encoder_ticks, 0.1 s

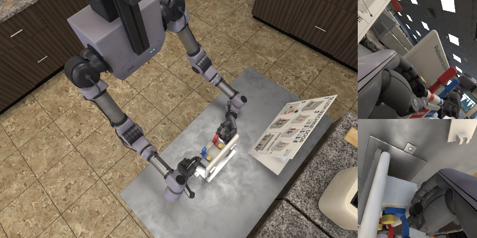R joints 23 3 68 59 -107 111, 482 -87 961, 0 100 0, -43 0 -90, 22, tips 14 27 124, 22 63 125, 5 65 125, -12 43 56, -28 40 50. L joints 17 10 48 118 -75 -36, 481 98 961, -15 -99 4, -97 14 -20, 21, tips 15 -26 124, 22 -63 125, 5 -60 124, -12 -43 56, -28 -40 50. Torso joints 620. Base. Camera 640 -277 2010, -34 25 -91, 71 70 -7
2312,2080,2818,2714,836,3312,22,14,27,124,22,63,125,5,65,125,-12,43,56,-28,40,50,2238,2165,2596,3392,1190,1636,21,15,-26,124,22,-63,125,5,-60,124,-12,-43,56,-28,-40,50,620,0,0,2048

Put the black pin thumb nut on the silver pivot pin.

2273,2081,2884,2701,885,3246,28,14,25,124,22,67,125,5,68,125,-12,43,56,-27,40,51,2142,2165,2790,3321,1328,1818,28,15,-24,124,22,-66,125,5,-64,124,-12,-43,56,-27,-40,51,620,0,0,2048
